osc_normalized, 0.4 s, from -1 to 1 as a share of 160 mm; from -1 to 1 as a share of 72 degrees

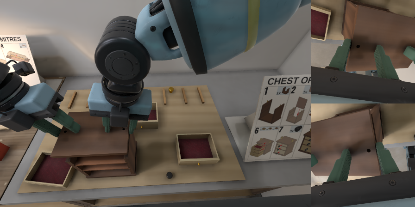R 369 74 214, 0 22 -97, 0 -97 -22, 46. L 369 205 216, -1 -30 -95, 0 -95 30, 43. Base. Head -3 50. Camera 185 -4 521, 64 -3 -77, -5 -100 0

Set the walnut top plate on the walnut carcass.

[-0.023, -0.032, -0.046, 0.000, 0.000, 0.000, 0.24, -0.029, -0.032, -0.050, 0.000, 0.000, 0.000, 0.28, 0.000, 0.000, 0.000, 0.000, 0.000]
